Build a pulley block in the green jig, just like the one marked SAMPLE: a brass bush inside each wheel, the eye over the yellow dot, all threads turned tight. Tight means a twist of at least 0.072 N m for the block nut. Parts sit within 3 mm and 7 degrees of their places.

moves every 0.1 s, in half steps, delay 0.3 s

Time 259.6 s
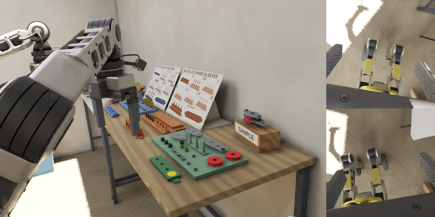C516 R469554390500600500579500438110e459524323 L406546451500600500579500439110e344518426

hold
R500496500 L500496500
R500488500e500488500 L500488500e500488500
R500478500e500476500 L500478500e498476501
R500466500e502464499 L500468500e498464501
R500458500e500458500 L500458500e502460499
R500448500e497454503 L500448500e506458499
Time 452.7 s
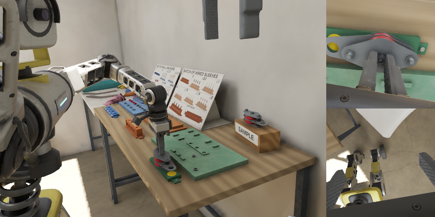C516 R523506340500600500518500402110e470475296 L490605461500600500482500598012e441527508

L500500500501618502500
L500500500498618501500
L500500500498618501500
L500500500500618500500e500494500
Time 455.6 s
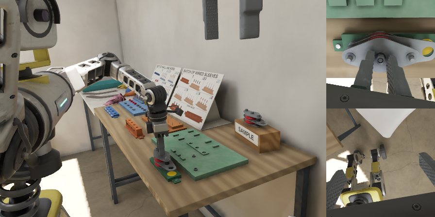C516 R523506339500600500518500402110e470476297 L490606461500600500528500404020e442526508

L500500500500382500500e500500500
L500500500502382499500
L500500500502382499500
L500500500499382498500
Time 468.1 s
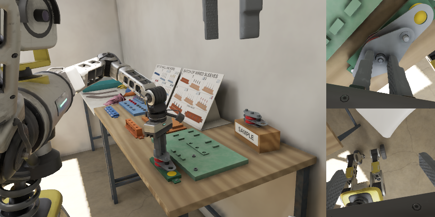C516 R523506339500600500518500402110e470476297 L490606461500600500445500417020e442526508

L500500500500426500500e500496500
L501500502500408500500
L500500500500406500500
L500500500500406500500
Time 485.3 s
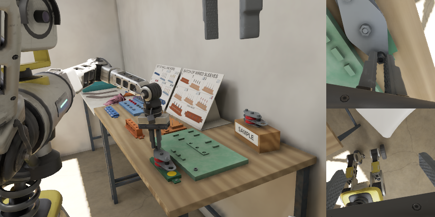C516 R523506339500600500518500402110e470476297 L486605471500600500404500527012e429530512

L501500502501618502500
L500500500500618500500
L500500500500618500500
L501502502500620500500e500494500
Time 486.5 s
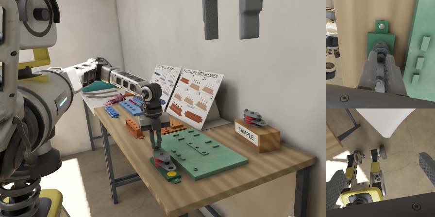C516 R523506340500600500518500402110e470475296 L486605471500600500597500525012e430530512

L501500502500620500500e503496497
L501500502501618502500
L500500500501618502500
L500502500500610500500
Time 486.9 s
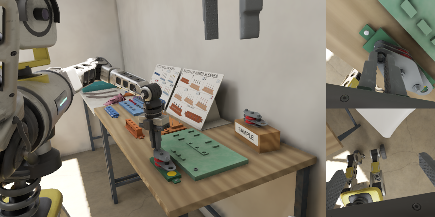C516 R523506339500600500518500402110e470475296 L486605471500600500575500433012e429530512

L500500500500570500500
L501500502500526500500
hold
hold
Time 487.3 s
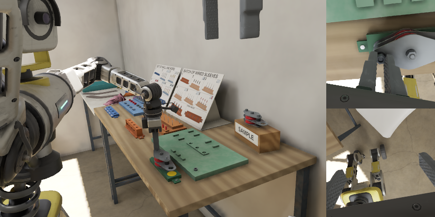C516 R523506340500600500518500402110e470476297 L486605471500600500499500400012e429529511

L500500500502500499510
L500500500502500499508
hold
hold
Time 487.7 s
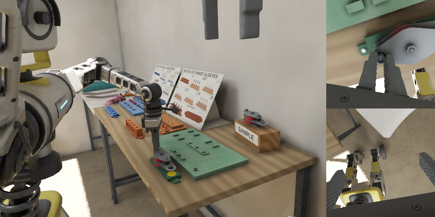C516 R523506339500600500518500402110e470476297 L486605471500600500488500401012e429529511

L500500500500492500500
L500500500500452500500
L500500500500408500500
L500502500500386500500
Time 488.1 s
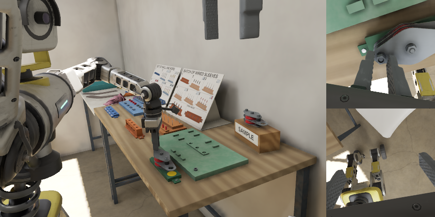C516 R523506340500600500518500402110e470476297 L486605471500600500488500401020e429529511

L500502500500382500500e502498499
L500500500500382500500
L500498500501382497500
L500500500502382499500
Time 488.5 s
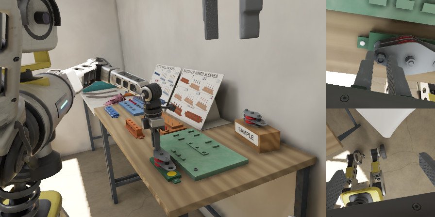C516 R523506339500600500518500402110e470476297 L486605471500600500542500409020e429530511

L500500500500382500500e502498499
L500500500500380500500
L500500500501380497500
L499500498501382497500
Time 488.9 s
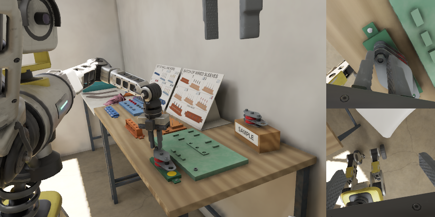C516 R523506339500600500518500402110e470477297 L486605471500600500593500463020e429530511

L499500498500382500500e502498499
L500500500500382500500
L501500502502382499500
L500500500502382499500
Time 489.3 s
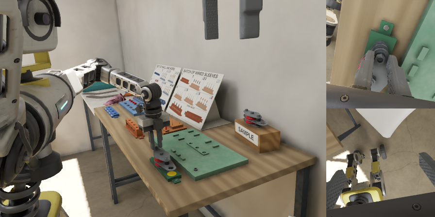C516 R523506340500600500518500402110e470477297 L486605471501600500582499557020e429531512

L500500500500382500500e502498499
L500500500499382498500
L500500500501382497500
L500500500502382499500
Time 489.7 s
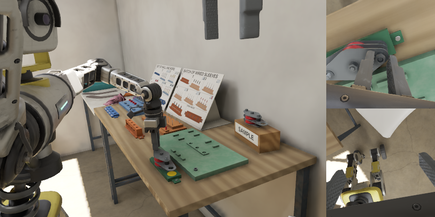C516 R523506340500600500518500402110e470477297 L486605471500600500509500600020e429531511

L500500500500380500500e505496497
L500502500500380500500
L500500500500382500500
L500500500500382500500
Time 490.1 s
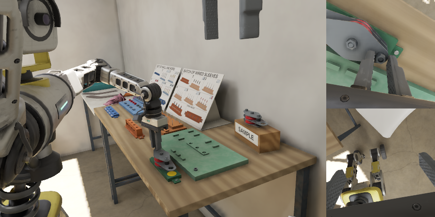C516 R523506340500600500518500402110e470477297 L486605471501600500430500571020e429531512

L500500500500390500480
L500500500500430500500
L500500500500474500500
hold
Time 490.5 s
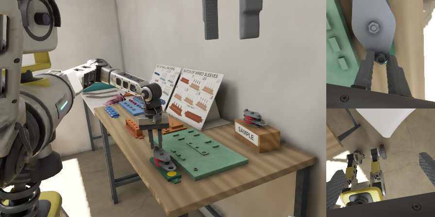C516 R523506340500600500518500402110e470477297 L486605471500600500400500502020e429531512

L500500500500508500500
L500500500500548500500e504492498
L500500500500592500500
L500500500500614500500
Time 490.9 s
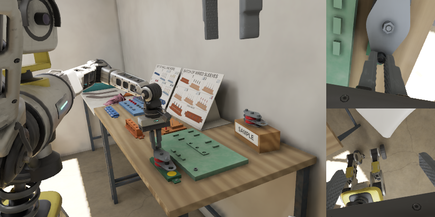C516 R523506339500600500518500402110e470477297 L486605471500600500408500461012e429532512

L500500500500618500500
L500500500500618500500
L500500500500618500500e500494500
L500500500500620500500
